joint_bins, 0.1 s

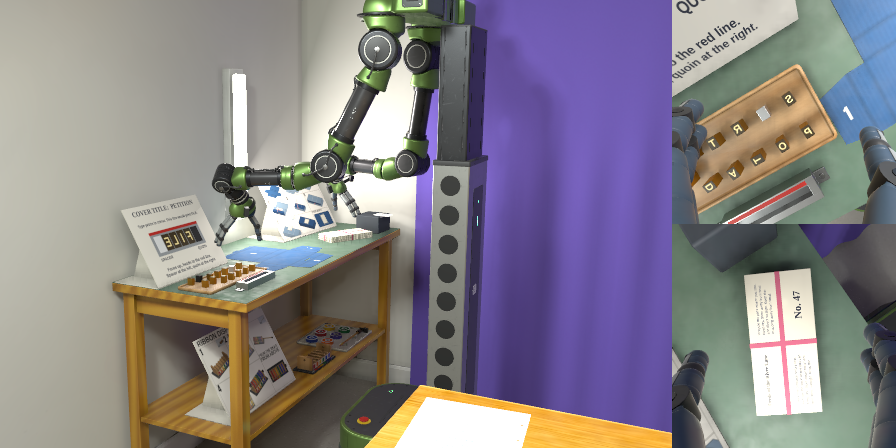R joints 14 1 91 -33 -60 -163, 472 -425 122, -20 -33 -92, -86 51 0, 126, tips 0 -75 146, 12 74 147, -12 74 147. L joints 13 18 69 37 -108 40, 573 240 116, 23 -15 -96, -59 -80 -1, 126, tips 0 75 145, 12 -74 147, -12 -74 147. Torso joints 746. Base. Camera -692 2249 618, 40 -90 -19, -91 -41 1

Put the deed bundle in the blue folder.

127 129 127 127 128 129 255 128 130 129 128 126 128 128 126 128 128 128 128 128 128 128 255 128 128 128 128 128 128 128 128 128 128 128 128 128
